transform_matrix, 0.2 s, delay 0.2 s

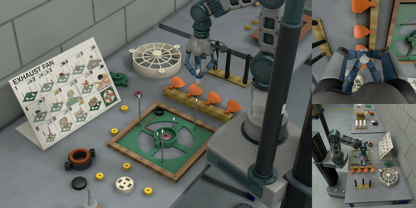R 430 -66 949, 0 0 -100, 55 83 0, 22, tips 0 -20 156, 21 0 156, 0 21 157, -20 0 156. Base. Camera -609 1089 2024, 58 -52 -63, -67 -74 0
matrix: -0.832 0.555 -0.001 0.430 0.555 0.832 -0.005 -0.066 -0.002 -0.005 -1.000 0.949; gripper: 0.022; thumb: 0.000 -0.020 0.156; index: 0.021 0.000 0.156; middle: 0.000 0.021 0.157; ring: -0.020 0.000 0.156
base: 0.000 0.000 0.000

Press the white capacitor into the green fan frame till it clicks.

matrix: -0.833 0.554 0.001 0.454 0.554 0.833 0.000 0.027 -0.001 0.000 -1.000 0.915; gripper: 0.008; thumb: 0.000 0.001 0.144; index: -0.012 0.000 0.134; middle: 0.000 -0.014 0.134; ring: 0.012 0.000 0.135
